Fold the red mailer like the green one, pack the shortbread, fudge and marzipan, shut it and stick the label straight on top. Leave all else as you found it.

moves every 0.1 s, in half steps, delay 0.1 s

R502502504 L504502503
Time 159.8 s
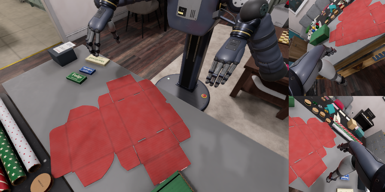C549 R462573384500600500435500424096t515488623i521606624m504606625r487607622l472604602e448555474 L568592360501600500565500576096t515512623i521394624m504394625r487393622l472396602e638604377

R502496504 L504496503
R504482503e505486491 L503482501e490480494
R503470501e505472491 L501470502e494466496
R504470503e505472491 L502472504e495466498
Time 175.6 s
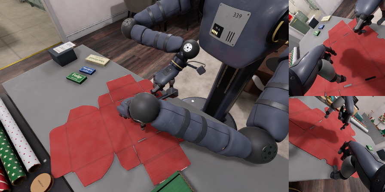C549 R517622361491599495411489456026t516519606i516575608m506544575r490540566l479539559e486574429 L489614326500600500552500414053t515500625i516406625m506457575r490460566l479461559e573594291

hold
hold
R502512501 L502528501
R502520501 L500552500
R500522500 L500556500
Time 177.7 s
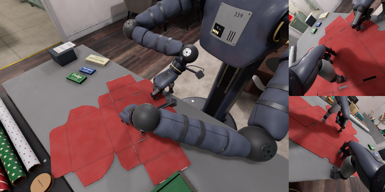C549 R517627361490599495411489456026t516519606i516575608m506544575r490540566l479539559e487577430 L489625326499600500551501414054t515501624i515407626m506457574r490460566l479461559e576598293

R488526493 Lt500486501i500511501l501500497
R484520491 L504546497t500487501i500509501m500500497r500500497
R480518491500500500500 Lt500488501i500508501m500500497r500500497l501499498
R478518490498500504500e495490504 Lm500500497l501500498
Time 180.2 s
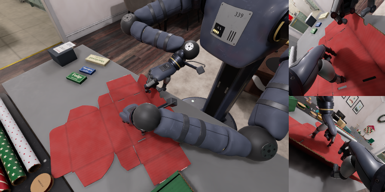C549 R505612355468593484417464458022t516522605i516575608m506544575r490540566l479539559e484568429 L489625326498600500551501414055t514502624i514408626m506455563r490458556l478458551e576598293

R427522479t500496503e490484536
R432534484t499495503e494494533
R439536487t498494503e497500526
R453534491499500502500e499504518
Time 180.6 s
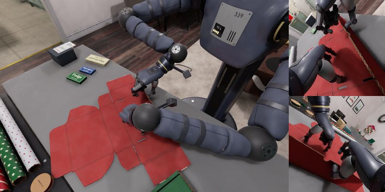C549 R492614351468593484416464459026t518519607i516575608m506544575r490540566l479539559e482565435 L489625326498600500551501414055t515502624i515408626m506455563r490457556l478458551e576598293

R466534491498500504500t498498501e500506509 Li500508501
R479526493e501510507
R486522497t498500501e501506503
hold
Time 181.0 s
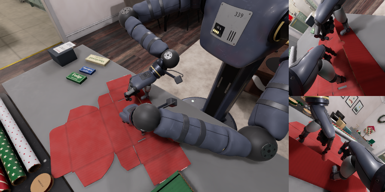C549 R487617349467593483417463459028t517517607i516575608m506544575r490540566l479539559e483566436 L489625326498600500551501414055t514501624i514407626m506455563r490457556l478458551e576598293

hold
Rt498500501 Lt501487501i501510501
R485520499
Rt498501501
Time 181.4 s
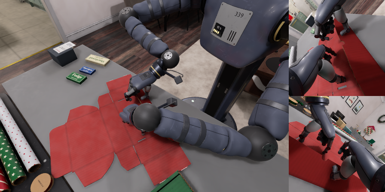C549 R488617349467593483417463459027t517517607i516575608m506544575r490540566l479539559e483566436 L489625326498600500551501414055t514501624i514408626m506455563r490457556l478458551e576598293

hold
hold
R485520499
hold
Rt498502501
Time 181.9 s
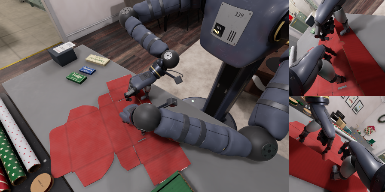C549 R488618349467593483417463459027t517517607i516575608m506544575r490540566l479539559e483566436 L489625326498600500551501414055t514501624i514408626m506455563r490457556l478458551e576598293

Rt498502500
R485522499
hold
R483520498
hold
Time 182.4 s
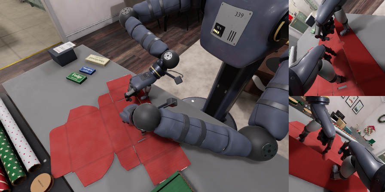C549 R488618349467593483417463459026t517518606i516575608m506544575r490540566l479539559e483566436 L489625326498600500551501414055t514501624i514408626m506455563r490457556l478458551e576598293

Rt497502501
hold
hold
R483520498
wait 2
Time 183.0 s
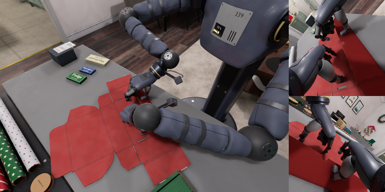C549 R488618349467593483417463459026t516518606i516575608m506544575r490540566l479539559e483566436 L489625326498600500551501414055t514501624i514408626m506455563r490457556l478458551e576598293

hold
R483520498
Rt498502501
hold
R481520497
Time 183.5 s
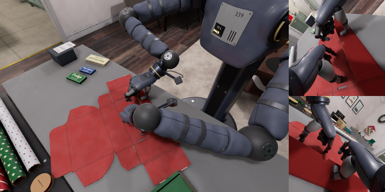C549 R488618349467593483417463459026t516518606i516575608m506544575r490540566l479539559e483566436 L489625326498600500551501414055t514501624i514408626m506455563r490457556l478458551e576598293

hold
R483520498t499503501
hold
R483522498
hold
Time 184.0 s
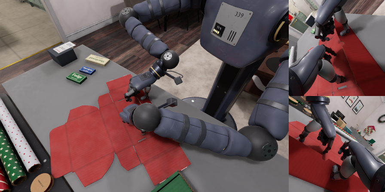C549 R487618349467593483417463459026t516518606i516575608m506544575r490540566l479539559e483566436 L489625326498600500551501414055t514501624i514408626m506455563r490457556l478458551e576598293

hold
hold
Rt500503501
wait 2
R481522497
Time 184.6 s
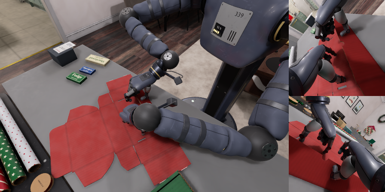C549 R487618349467593483417463459026t516518606i516575608m506544575r490540566l479539559e483566436 L489625326498600500551501414055t514501624i514408626m506455563r490457556l478458551e576598293

R485518499
R499504506
R517490514
R534484521
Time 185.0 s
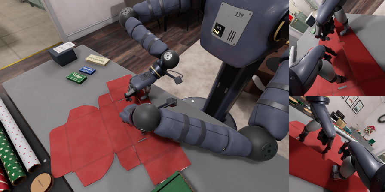C549 R488617350467593484417463459025t517520607i516575608m506544575r490540566l479539559e483566436 L489625326498600500551501414055t515502624i515408626m506455563r490457556l478458551e576598293

R549484524t499501500e499496493
R555496525
R551506523t500499500
R531510514t500498500 Lt500487501i500508500
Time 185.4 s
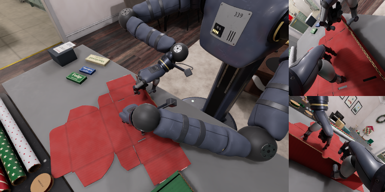C549 R500614356466593483417462459023t516521607i516575608m506544575r490540566l479539559e484569433 L489625326499600500551501414055t515502624i515408626m506455563r490457556l478458551e576598293

Rt500497500
hold
R497506496 Lt500490501i500507501
Lt500492501i500505501m500500502r500500501l501501501
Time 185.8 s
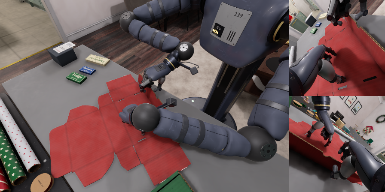C549 R502614358466593483417462459026t516519607i516575608m506544575r490540566l479539559e484569433 L489625326499600500551501414055t515502624i515408625m506455563r490457556l478458551e576598293

R493504496 Lt500494501i500503501m500500503r500501503l501501503
R477500488501500498500 Lt500495501i500502501m500501504r500501504l501501504
R459498478502500496500e491478518 Li500501500m500501504r500501504l500501504
R450506475e492480519 Lm500501504r500501503
